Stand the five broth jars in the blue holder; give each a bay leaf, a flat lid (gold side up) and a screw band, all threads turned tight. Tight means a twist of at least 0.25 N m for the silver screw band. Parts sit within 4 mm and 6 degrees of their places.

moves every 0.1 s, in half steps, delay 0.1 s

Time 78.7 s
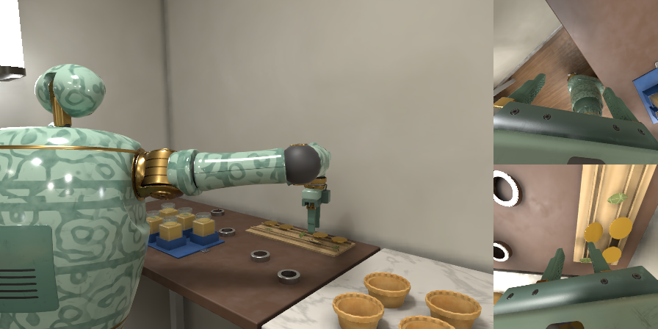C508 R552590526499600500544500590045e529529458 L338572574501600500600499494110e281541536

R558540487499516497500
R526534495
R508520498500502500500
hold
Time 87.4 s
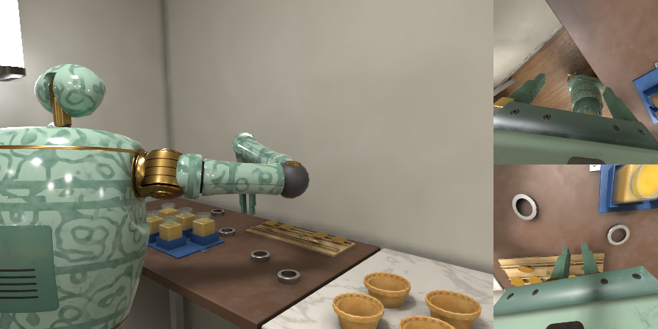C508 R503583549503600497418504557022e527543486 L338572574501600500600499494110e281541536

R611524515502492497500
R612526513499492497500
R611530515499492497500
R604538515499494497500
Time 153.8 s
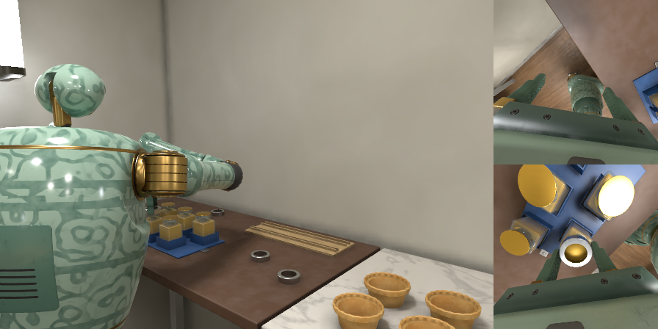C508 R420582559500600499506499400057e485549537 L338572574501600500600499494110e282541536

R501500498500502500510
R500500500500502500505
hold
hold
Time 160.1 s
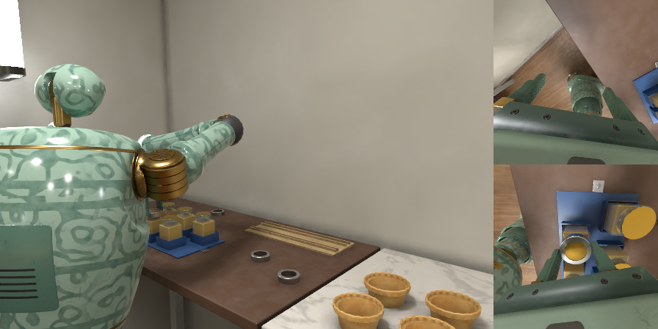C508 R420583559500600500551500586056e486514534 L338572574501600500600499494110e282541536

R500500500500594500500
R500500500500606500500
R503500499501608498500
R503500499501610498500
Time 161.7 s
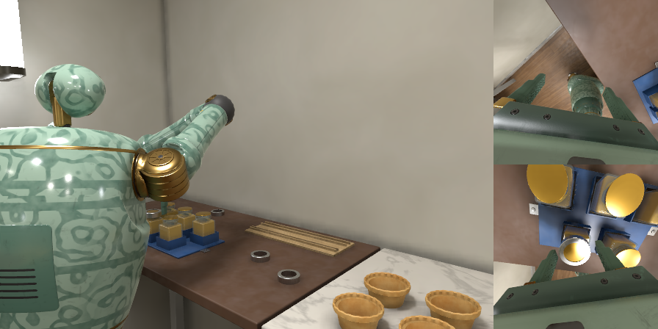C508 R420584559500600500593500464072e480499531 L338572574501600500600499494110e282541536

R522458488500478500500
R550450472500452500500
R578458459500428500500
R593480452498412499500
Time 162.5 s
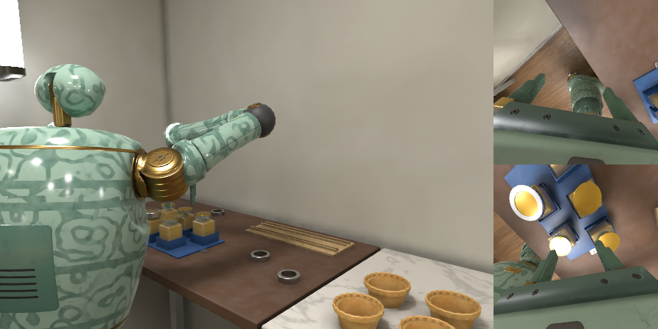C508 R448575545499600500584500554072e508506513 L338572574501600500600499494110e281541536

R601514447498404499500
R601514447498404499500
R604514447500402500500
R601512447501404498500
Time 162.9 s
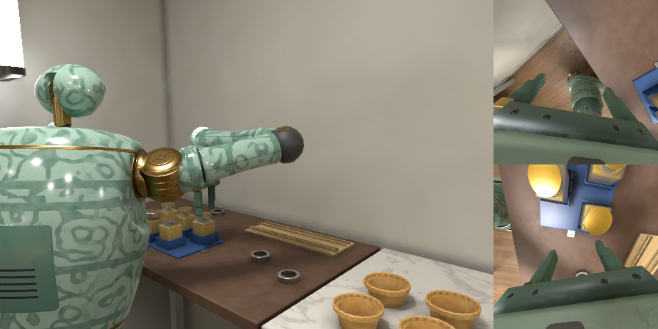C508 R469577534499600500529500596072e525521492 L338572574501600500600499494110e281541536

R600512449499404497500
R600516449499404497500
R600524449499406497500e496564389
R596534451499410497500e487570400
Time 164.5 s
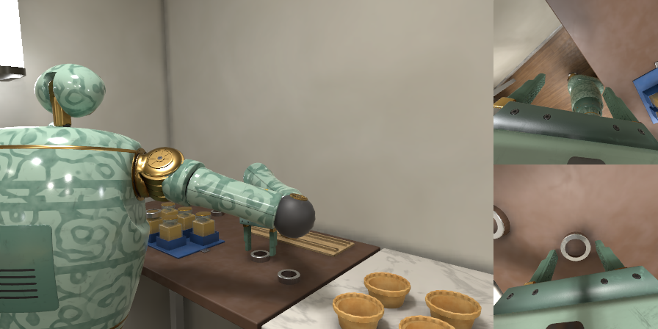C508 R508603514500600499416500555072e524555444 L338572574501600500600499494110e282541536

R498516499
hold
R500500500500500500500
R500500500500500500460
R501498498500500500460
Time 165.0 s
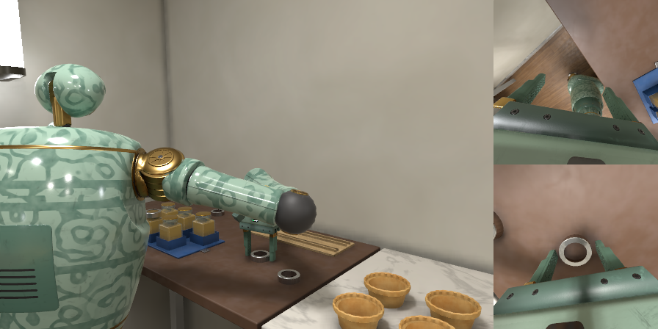C508 R508606514500600499416500555072e524553444 L338572574501600500600499494110e282541536

R501498498500500500460
R498500499500500500490
R498500499500500500490
R500498500500500500490
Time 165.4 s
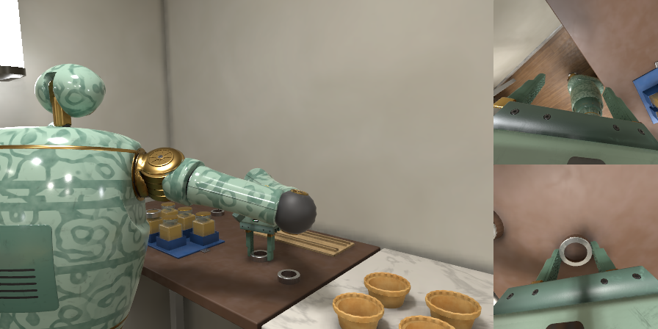C508 R508606514500600499416500555056e524553444 L338572574501600500600499494110e282541536

hold
hold
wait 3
R498484499
R496466502500496500500
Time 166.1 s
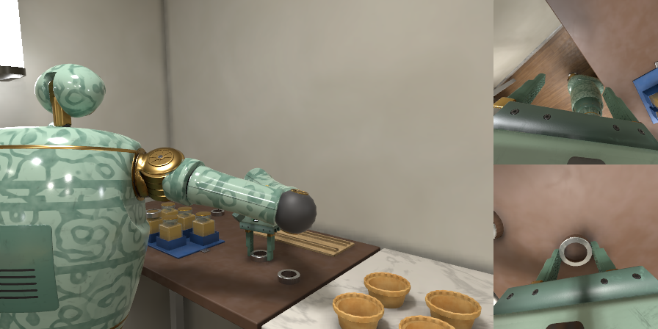C508 R508606514500600499416500555056e524553444 L338572574501600500600499494110e282541536

R486442510500484500500
R474422519500468500500e515468540
R456420534500448500500e519462564
R441432546500432500500e520452581
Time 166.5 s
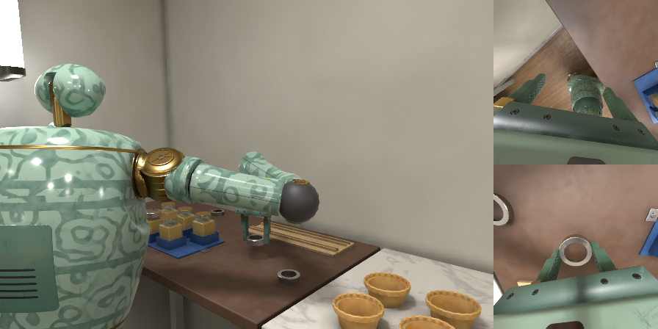C508 R504593518500600500408500540056e526548448 L338572574500600500600500494110e282541536

R431446554500420500500e516440595
R426456558499412502500
R421464562501408503500
R420468564501406503500
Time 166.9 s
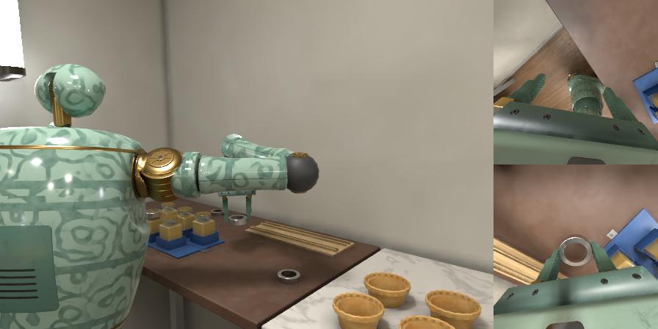C508 R490582530501600499402501481056e530536468 L338572574500600500600500494110e282541536

R420470564501406503500e476434603
R419474563502406501500e465438601
R421486562503410502500e460456595
R426498558502416504500e461480586
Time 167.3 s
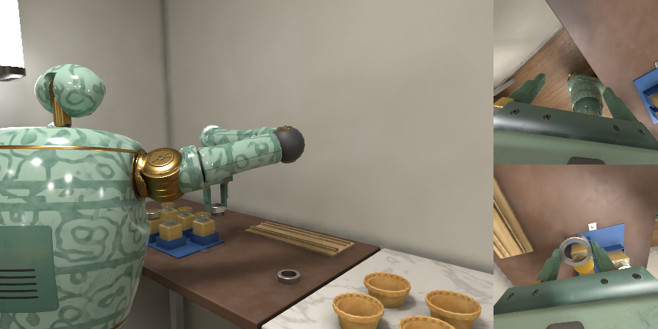C508 R473576543501600500437500423056e525521490 L338572574500600500600500494110e282541536

R449512541502440504500e473498559
R476524520502468501500e486506529
R493518507
hold
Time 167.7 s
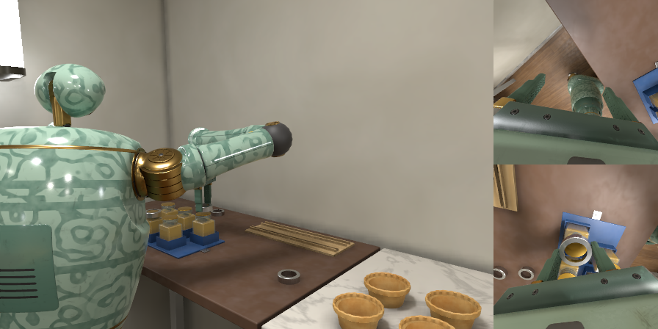C508 R463579550500600500470500405056e519519504 L338572574501600500600499494110e282541536

R500498500502500501500
hold
hold
R498504499
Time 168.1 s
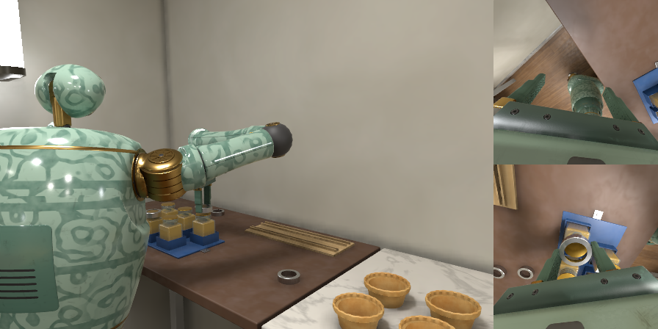C508 R463579551499600501470500405056e519519504 L338572574501600500600499494110e281541536

R497510498
R498514499
R498514499
R500510500
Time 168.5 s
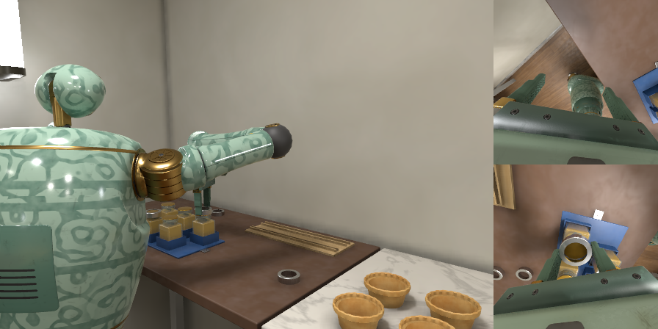C508 R463582551499600501470500405056e519520504 L338572574501600500600499494110e281541536

R500502500501498498500
hold
R499498497500500500500
R501500498500500500510
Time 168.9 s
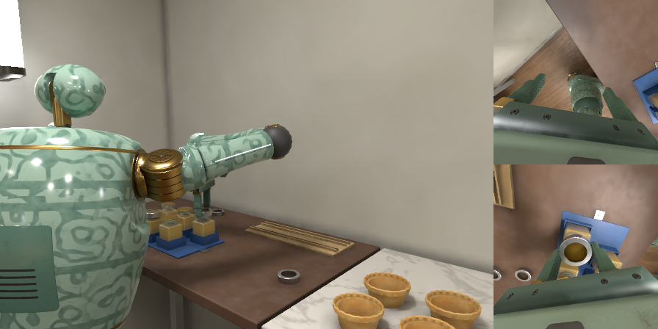C508 R463582551500600501471501404056e519521505 L338572574501600500600499494110e282541536

R501500498500500500506
hold
hold
R500498500500500500460
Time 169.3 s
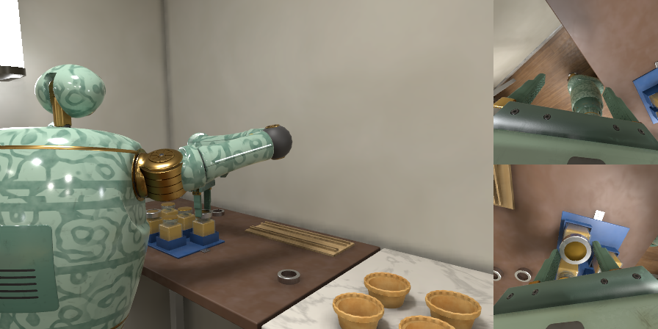C508 R463583551500600501470501404062e519521505 L338572574501600500600499494110e282541536

R500498500500500500460
R500498500500500500490
R498498499500500500490
R498498499500500500490
R498500499
R500502500500506500500
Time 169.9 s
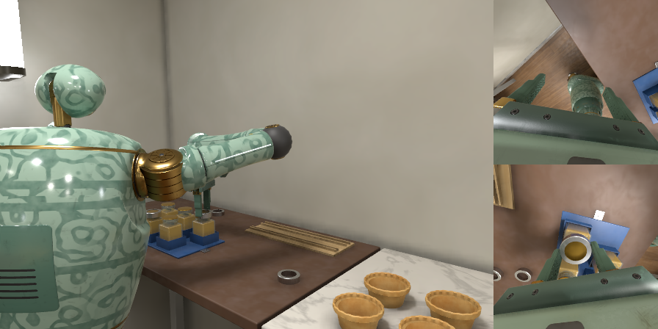C508 R463582551500600501470500405056e519521505 L338572574501600500600499494110e282541536

R501502498500530500500
R501502498500558500500
R501502498500584500500
R501502498500602500500e497480498
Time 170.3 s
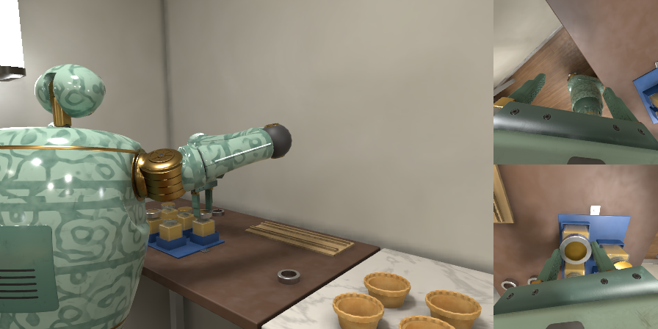C508 R463583551500600501444500417056e519520505 L338572574501600500600499494110e281541536

R501502498500608500500
R500502500500610500500
R500502500500608500500
R500502500502608501500e495476497
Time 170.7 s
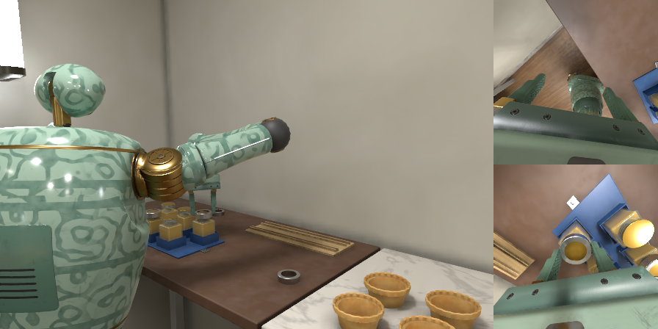C508 R463583551500600500402500482056e518516505 L338572574501600500600499494110e282541536

R501502498502608501500
R499502497500610500500e498492499
R498502499499608502500
R498502499501610503500e504506498
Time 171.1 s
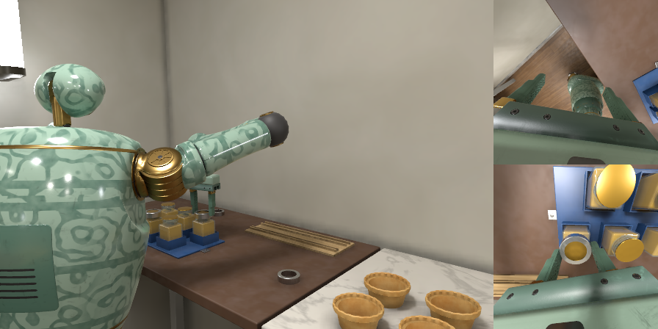C508 R463583551500600500418500558056e516512505 L338572574501600500600499494110e282541536

R498502499502608501500
R498502499502608501500e503506499
R500502500502610501500
R500502500502608501500e503506499
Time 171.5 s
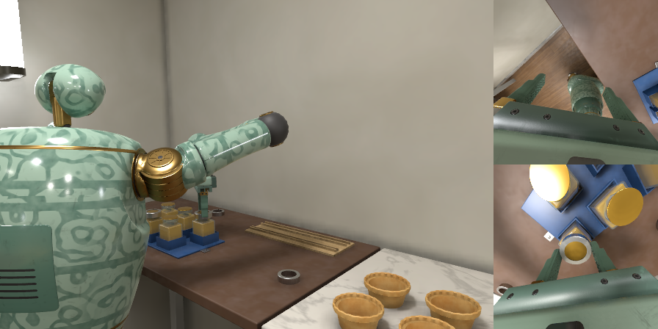C508 R463583551500600500484500599056e516512505 L338572574501600500600499494110e282541536

R500502500502610501500
R500502500502610501500e504504498
R499502502502608501500e503506499
R499502502502608501500e503506499
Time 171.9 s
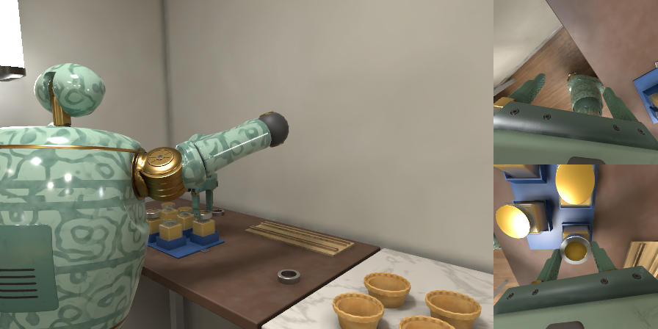C508 R463583550500600500560500580056e517512505 L338572574501600500600499494110e282541536

R500502500500608500500e502506501
R500502500500608500500
R500502500500610500500e500500500
R500502500500610500500
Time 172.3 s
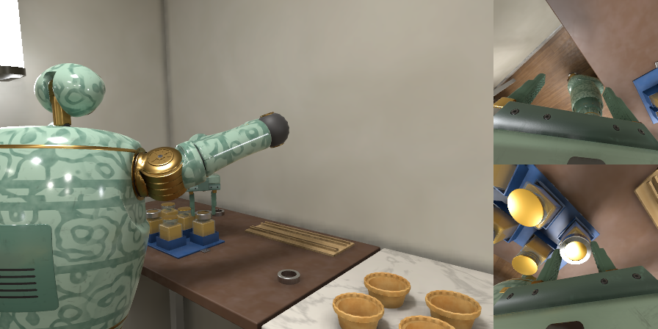C508 R463583551500600500599500513056e517513504 L338572574501600500600499494110e282541536

R500502500500608500500e499502502
R500502500500606500500e503504499
R500502500500594500500
R500502500500574500510e501508503
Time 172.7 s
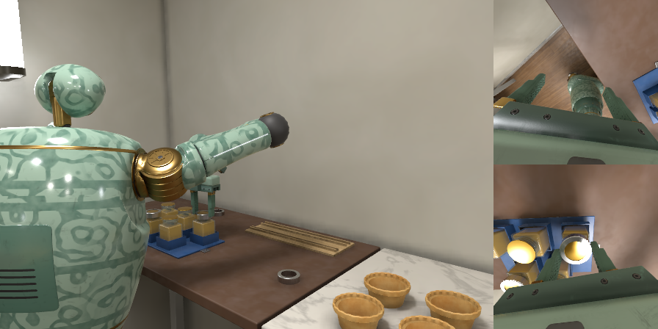C508 R463584551500600500579500439056e517513504 L338572574501600500600499494110e282541536

R500502500500544500509
hold
hold
R498498499500496500500
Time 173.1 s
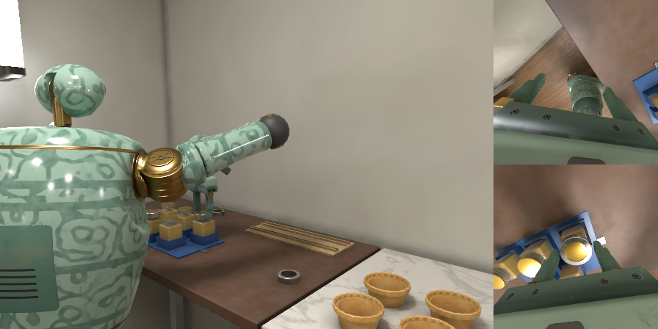C508 R463584551500600500560500420065e517513505 L338572574501600500600499494110e282541536

R498498499500470500500
R500498500500440500500
R501498498500416500500
R499500497500406500500
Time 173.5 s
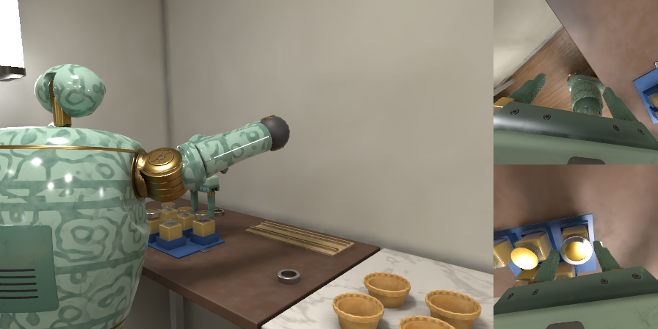C508 R463584551500600500580500441065e517515505 L338572574501600500600499494110e282541536

R498500499500400500500
R500498500501400498500
R500498500500400500500
R499500497500402500500
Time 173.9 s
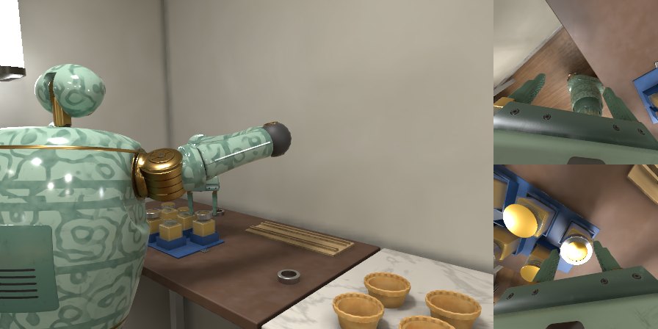C508 R463584551500600500599500510065e518519505 L338572574501600500600499494110e282541536

R501500498500412500500
R500498500500426500500
R500498500500456500500
hold
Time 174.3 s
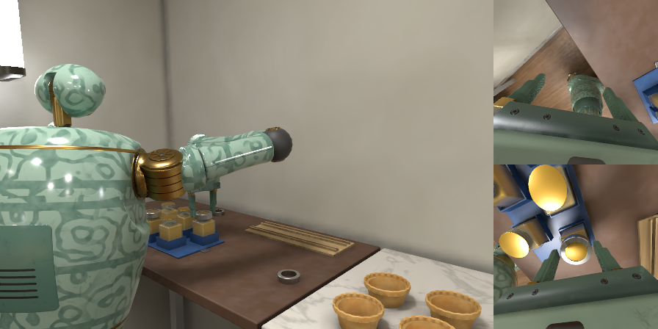C508 R463583551500600500576500565065e519522505 L338572574501600500600499494110e282541536

hold
R498498499500500500460
R498500499500500500460
R501500498500500500460
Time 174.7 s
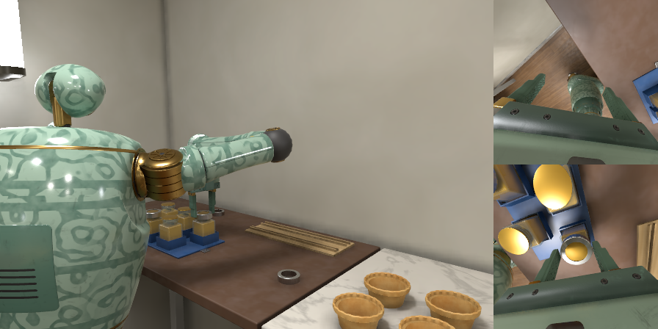C508 R463583551500600500575500567056e519523505 L338572574501600500600499494110e282541536

R501500498500500500490
R500500500501506498490
R500500500501536498490
R500500500500568500500
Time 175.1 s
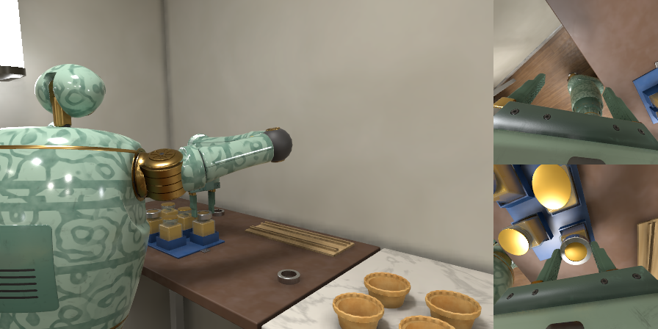C508 R463583551500600500578500563056e519523505 L338572574501600500600499494110e282541536

R501500498500592500500
R501500498500604500500e495474497
R499500497500612500500
R498500499500610500500
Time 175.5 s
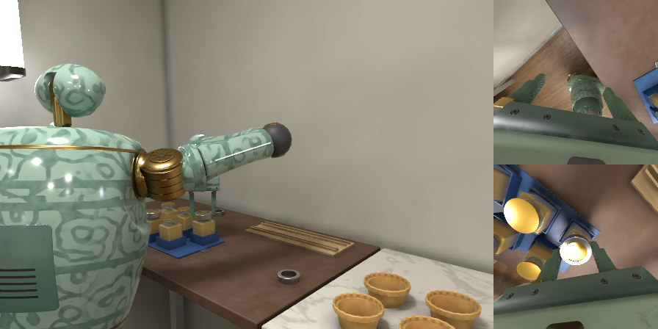C508 R463584551499600500600501499056e518519505 L338572574500600500600500494110e282541536

R498500499500600500500
R498500499500586500500
R498500499500552500500
hold
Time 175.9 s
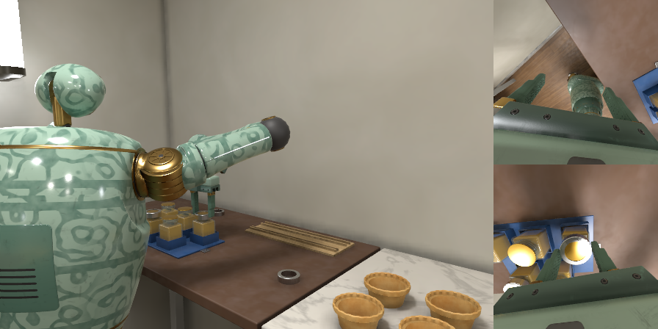C508 R463584551500600500578500437057e517515505 L339572574500600500600500494110e282541536

hold
hold
R498500499502524501500
R498500499502544501500
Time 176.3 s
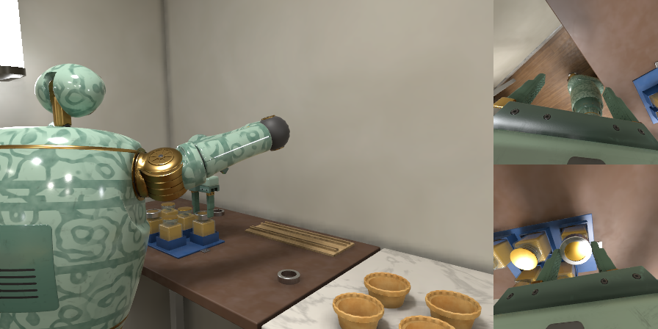C508 R463584551500600500574500433056e517515505 L338572574500600500600500494110e282541536

R498498499500534500500
hold
hold
R499498502502502501516
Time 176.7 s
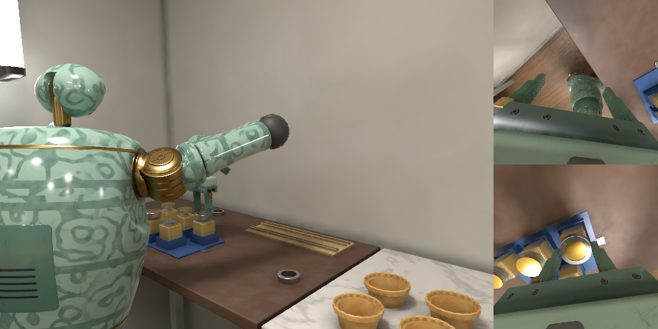C508 R463584550500600500561500420056e517514505 L338572574501600500600499494110e282541536

hold
hold
R501500498
R501498498
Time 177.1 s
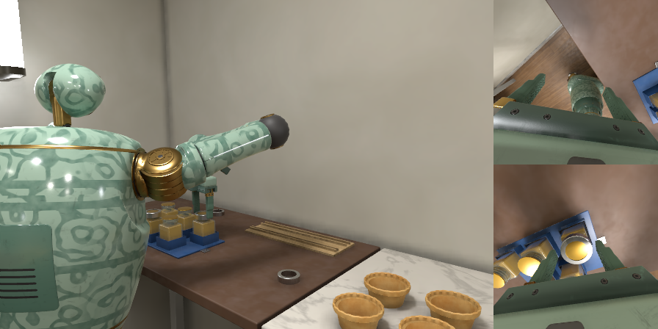C508 R463584551500600501560501420072e517514505 L338572574501600500600499494110e282541536

R501484498
R500464500500494500500
R500444500500470500500
R501436498498448499500
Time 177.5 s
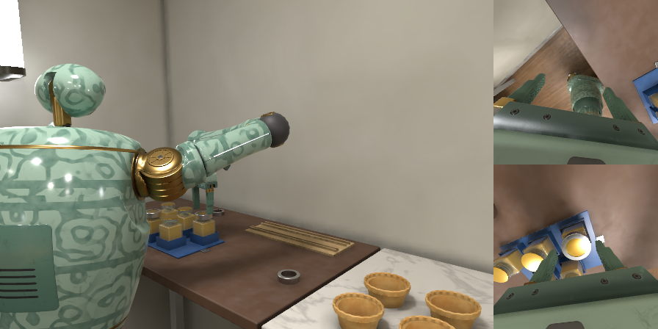C508 R463579551500600501563501423072e517512504 L338572574501600500600499494110e282541536

R501454498498446499500
R500480500500460500500
R500496500500478500500
hold
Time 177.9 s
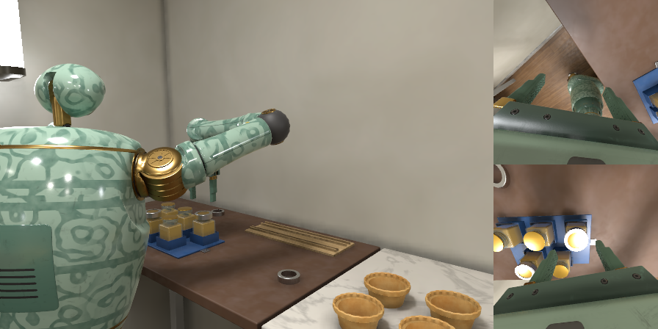C508 R463571551500600501585501448072e517510502 L338572574501600500600499494110e282541536

hold
hold
B500501496
B501504488
B501507479
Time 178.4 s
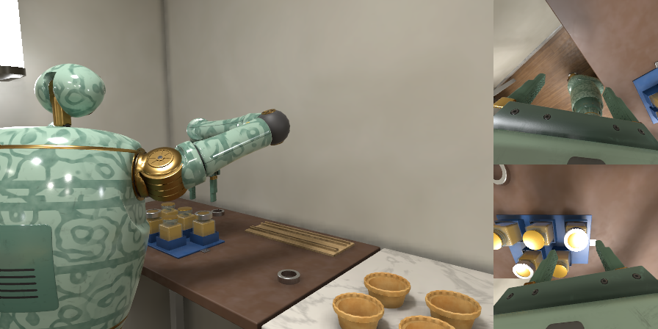C508 R463571550500600501586500449072e517511502 L339572574501600500600499494110e282541536

B501509470
B502511463
B502514455
B503517448
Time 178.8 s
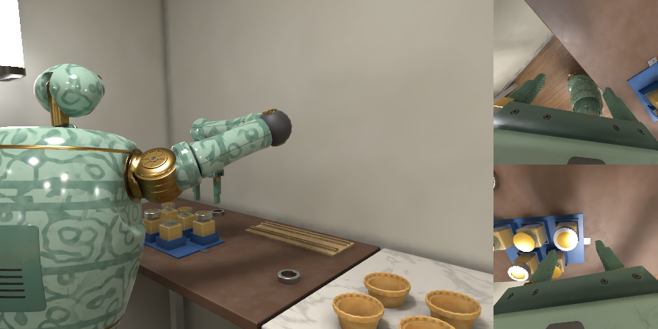C508 R468571545500600501581500442072e517511492 L346572579501600500599499486110e286541546

B503519440
B504521434
B504522430
B504523425
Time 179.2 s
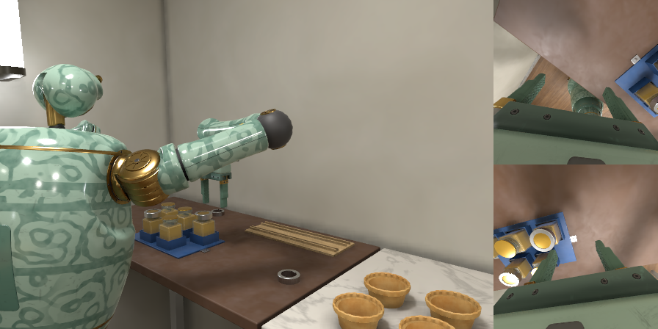C508 R475571532500600501570500429072e515511472 L360572587500600500595499469110e296541564

B505524421
B505525418
B505526416
B505526416
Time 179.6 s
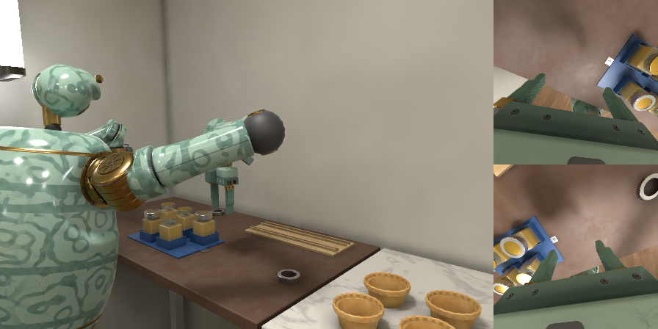C508 R482571513500600501552500414072e507511446 L383572593500600500585499448110e315541586

B505526416
B505526417
B505526419
B505524423
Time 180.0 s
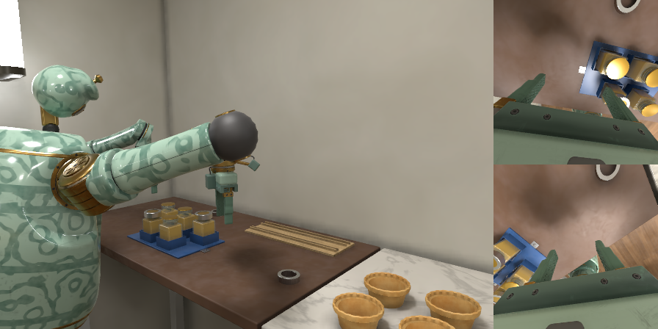C508 R484571492500600501529501404072e491511420 L408572594500600500570500428110e340541604

B505523425
B504522429
B503520435
B503518441
